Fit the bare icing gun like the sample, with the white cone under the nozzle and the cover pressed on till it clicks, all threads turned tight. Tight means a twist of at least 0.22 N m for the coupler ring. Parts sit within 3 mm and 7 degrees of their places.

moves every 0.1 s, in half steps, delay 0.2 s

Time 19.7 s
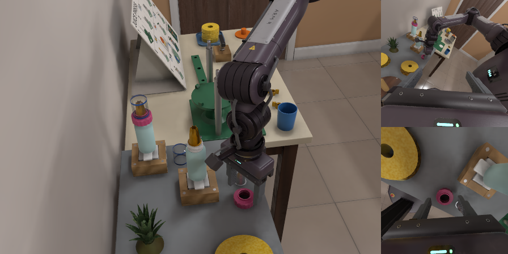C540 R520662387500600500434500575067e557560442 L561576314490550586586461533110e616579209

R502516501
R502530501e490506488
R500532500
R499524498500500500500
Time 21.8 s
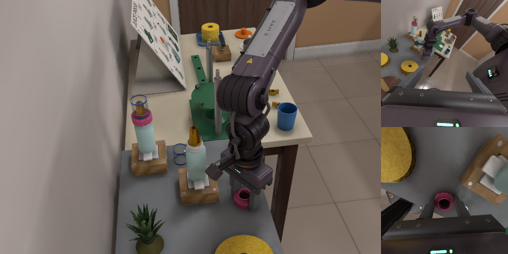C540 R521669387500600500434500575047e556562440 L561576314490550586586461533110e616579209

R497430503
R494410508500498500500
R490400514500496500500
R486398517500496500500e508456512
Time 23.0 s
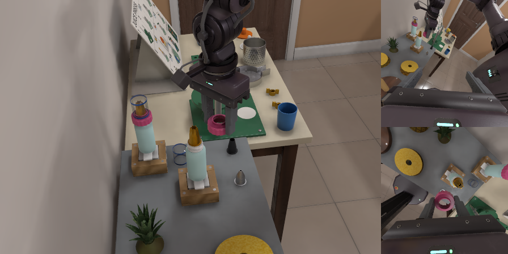C540 R505618395500600500427501568047e560534443 L561576314490550586586461533110e615579209

R467534502e476510476
R490540501501498502500
R502530501501482502500
R504514501498454501500
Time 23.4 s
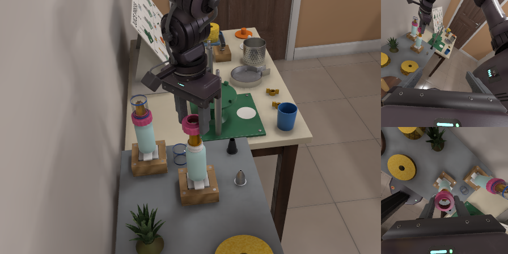C540 R494621396501600500425501566047e554531435 L561576314490550586586461533110e615579209

R504506499498434501500
R501502498500428500500
R502502499500428500500
R502502499500428500500
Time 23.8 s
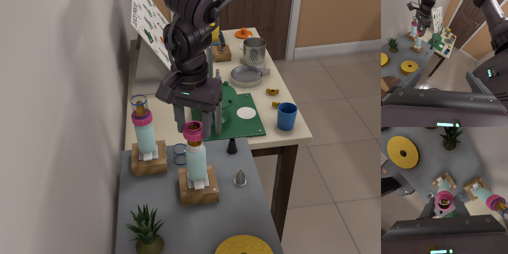C540 R494624396500600500406500533047e553532435 L561576314490550586586461533110e615579209

R502502501500444500500
R502500501500474500500
hold
hold
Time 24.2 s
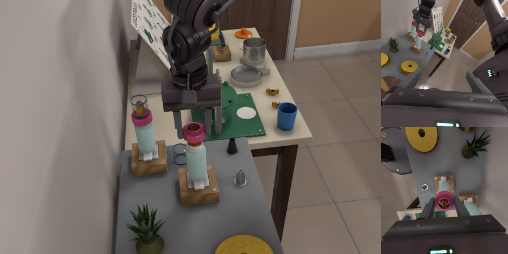C540 R494625396500600500401500488047e553531434 L561576314490550586586461533110e615579209

R502506499
R502514499501500502500
R502514499
R502512501
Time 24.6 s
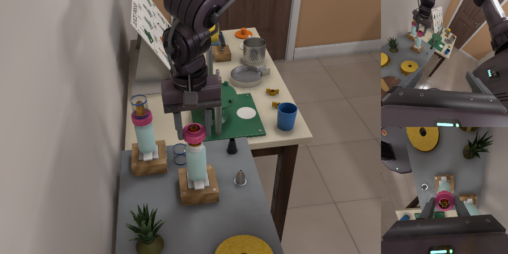C540 R494626396500600500401500487047e553531434 L561576314490550586586461533110e615579209

R504510501
R504508501
hold
R502500499
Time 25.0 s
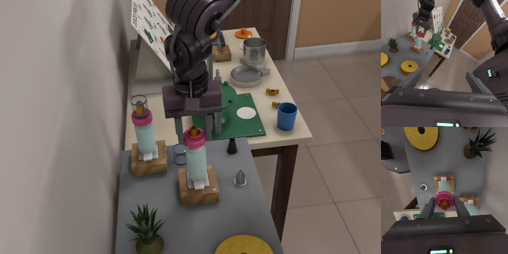C540 R494629396500600500401500487047e553532434 L561576314490550586586461533110e615579209

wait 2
R502500499
hold
R502502501
R502504501
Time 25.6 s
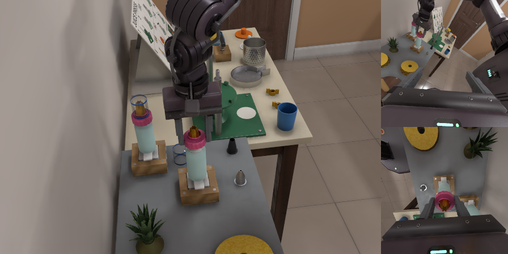C540 R494630396500600500401500487047e552533434 L561576314490550586586461533110e615579209

R502506501
R502504499
R502502499
hold
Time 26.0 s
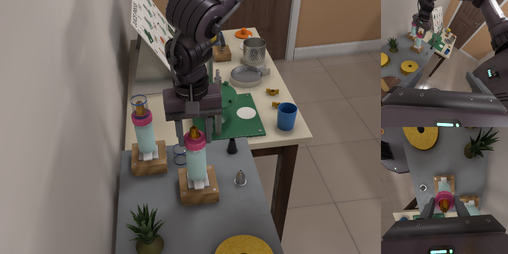C540 R494631396500600500401500487047e552533434 L561576314490550586586461533110e615579209

hold
R502500499500544500500
R504500499500588500500
R502500501500602500500
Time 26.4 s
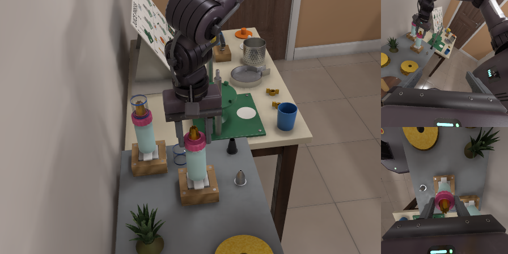C540 R494631396500600500400500492047e552533434 L561576314490550586586461533110e615579209

R502500501500604500500
R504500501500604500500
R504500501500602500500e498510501
R504500501500602500500
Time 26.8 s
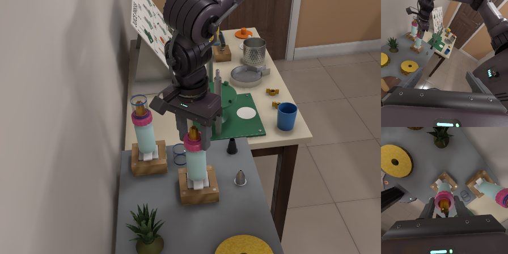C540 R494631396500600500423500564047e552537435 L561576314490550586586461533110e615579209

R504500499500604500500
R504500499500604500500e494510495
R502500499500604500500e493494490
R502500499500604500500
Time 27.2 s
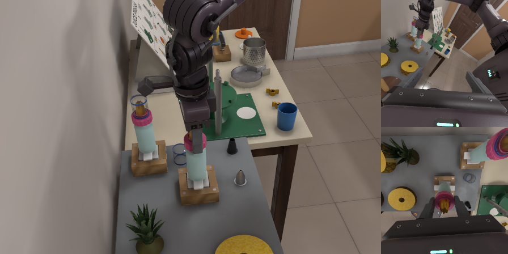C540 R494631396500600500492500600047e552540437 L561576314490550586586461533110e615579209

R502500499500604500500
R502500499500604500500e493500492
R502500499500604500500
R504500499500604500500e493500492
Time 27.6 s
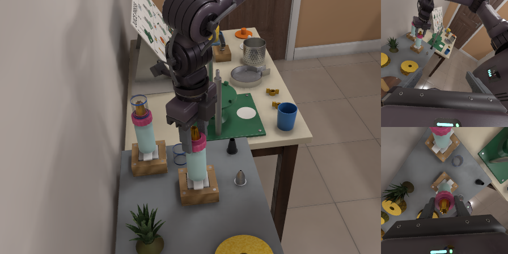C540 R494631396500600500566500576047e552541437 L561576314490550586586461533110e616579209

R502500499500604500500e493496490
R502500499500602500500
R502500499500602500500e494506494
R502500499500604500500e493494490
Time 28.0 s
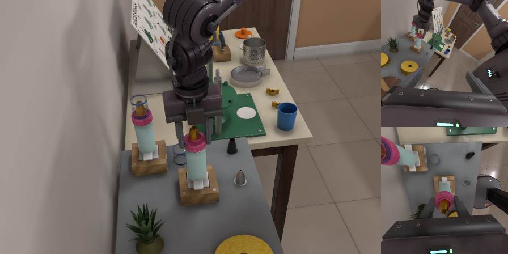C540 R494631396500600500600500506047e552540436 L561576314490550586586461533110e616579209

R502500499500604500500
R502500499500604500500e494506494
R502500501500604500500e496500495
R502500501500604500500
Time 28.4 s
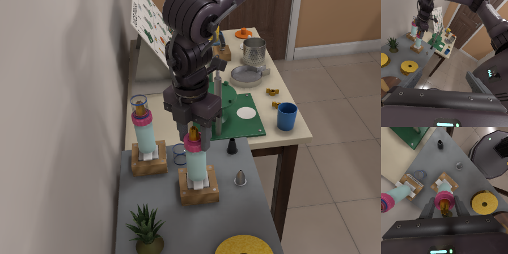C540 R494632396500600500575500434047e552540436 L561576314490550586586461533110e615579209

R502500499500604500500e494504494
R502500501500604500500e496492493
R502500501500596500500
R502500499500560500500
